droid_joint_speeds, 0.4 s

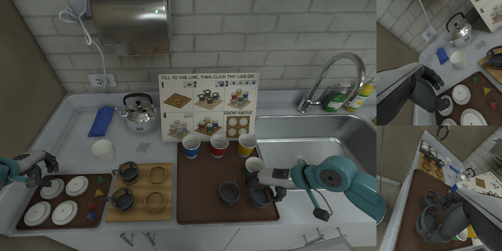R joints -26 52 1 122 64 -52 -31, 287 -298 103, 0 0 -100, 66 75 0, 66, tips 15 5 125, 24 85 126, 6 86 125. L joints 8 42 -10 112 31 -72 23, 447 338 164, 0 0 -100, -100 0 0, 32, tips 15 -23 124, 23 -70 125, 6 -70 125. Torso joints 519. Base. Head -12 47. Camera 97 -17 676, 67 -14 -73, -21 -98 0

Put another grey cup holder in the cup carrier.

[0.73, -0.57, -0.57, 0.24, -1.00, -0.63, 1.02, 0.47, 0.000, 0.000, 0.000, 0.000, 0.000, 0.000, 0.000, 0.000, 0.000, 0.00, 0.00, 0.00, 0.00, 0.00, 0.00, 0.00, 0.67, 0.000, 0.000, 0.000, 0.000, 0.000, 0.000, 0.000, 0.000, 0.000, 0.001, 0.000, 0.000, 0.000, 0.00, 0.00]
